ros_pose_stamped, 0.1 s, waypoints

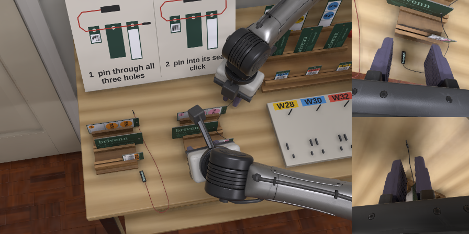R 303 -48 40, 0 0 -100, -80 60 0, 16. L 388 117 90, 12 -56 -82, -98 -22 0, 46. Base. Camera 475 443 884, -3 -46 -89, -100 4 2
right_pose: {position: {x: 0.3032, y: -0.0481, z: 0.0400}, orientation: {x: -0.446, y: 0.895, z: -0.001, w: 0.000}}
right_gripper: {position: 0.0158}
left_pose: {position: {x: 0.3883, y: 0.1170, z: 0.0899}, orientation: {x: 0.744, y: -0.597, z: 0.233, w: 0.188}}
left_gripper: {position: 0.0463}
base: {forward: 0.0000, left: 0.0000, turn_left: 0.000}

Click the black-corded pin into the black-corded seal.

right_pose: {position: {x: 0.3043, y: -0.0474, z: 0.0315}, orientation: {x: -0.441, y: 0.897, z: -0.001, w: 0.000}}
left_pose: {position: {x: 0.3848, y: 0.1375, z: 0.0730}, orientation: {x: 0.790, y: -0.598, z: 0.104, w: 0.079}}
left_gripper: {position: 0.0173}
base: {forward: 0.0005, left: 0.0000, turn_left: 0.000}
